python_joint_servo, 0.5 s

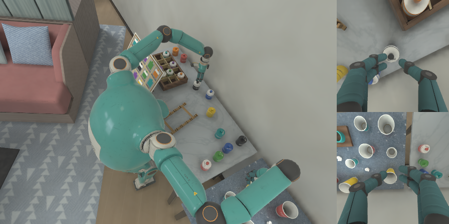R joints 88 115 -68 97 110 -99 -85, 334 -543 1108, -1 0 -100, 0 100 0, 25, tips 0 -21 145, 12 20 147, -12 20 147. L joints 105 47 -110 66 -64 66 89, 586 216 894, 0 1 -100, 56 83 0, 25, tips 0 21 145, 12 -21 147, -12 -20 146. Torso joints 473. Base. Camera -148 -491 1970, 31 43 -85, 88 -47 9
right.servo_j([1.536, 2.006, -1.189, 1.691, 1.918, -1.726, -1.476])
right.gripper.move(0.025)
right.move_thumb(0.000, -0.021, 0.145)
right.move_index(0.012, 0.020, 0.147)
right.move_middle(-0.012, 0.020, 0.147)
left.servo_j([1.838, 0.814, -1.919, 1.158, -1.125, 1.159, 1.552])
left.gripper.move(0.025)
left.move_thumb(0.000, 0.021, 0.145)
left.move_index(0.012, -0.021, 0.147)
left.move_middle(-0.012, -0.020, 0.146)
torso.move(0.473)
base.move(0.000, 0.000, 0.000)

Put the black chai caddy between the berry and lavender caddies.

right.move_thumb(0.000, -0.022, 0.145)
right.move_index(0.012, 0.021, 0.147)
right.move_middle(-0.012, 0.021, 0.147)
left.servo_j([1.831, 0.799, -1.915, 1.147, -1.125, 1.154, 1.556])
left.move_thumb(0.000, 0.022, 0.145)
left.move_middle(-0.012, -0.021, 0.146)
